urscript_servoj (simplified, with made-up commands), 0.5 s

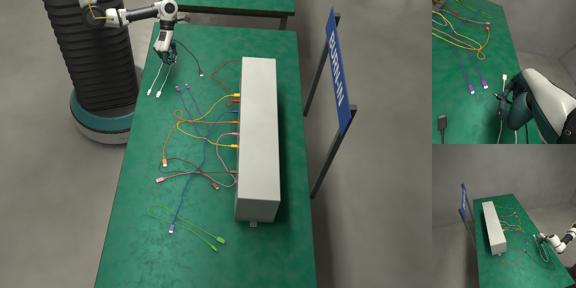R joints -5 26 98 -11 -108 136, 298 -498 88, 20 -19 -96, -68 -73 0, 1, tips 18 34 107, 19 54 109, 6 46 62, -10 43 56, -22 42 51. Torso joints 439. Base. Camera 108 -1807 1344, 17 55 -82, 97 -26 3
servoj([-0.0912, 0.4588, 1.7044, -0.1953, -1.8804, 2.3653])
rq_move(252)
set_thumb([0.018, 0.034, 0.107])
set_index([0.019, 0.054, 0.109])
set_middle([0.006, 0.046, 0.062])
set_ring([-0.010, 0.043, 0.056])
set_little([-0.022, 0.042, 0.051])
set_torso([0.439])
set_base([0.000, 0.000, 0.0000])

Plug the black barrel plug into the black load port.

servoj([-0.0915, 0.4588, 1.7055, -0.1953, -1.8811, 2.3652])
rq_move(255)
set_thumb([0.019, 0.044, 0.100])
set_index([0.023, 0.039, 0.098])
set_ring([-0.010, 0.044, 0.055])
set_little([-0.022, 0.042, 0.050])
set_base([-0.020, -0.041, 0.0378])
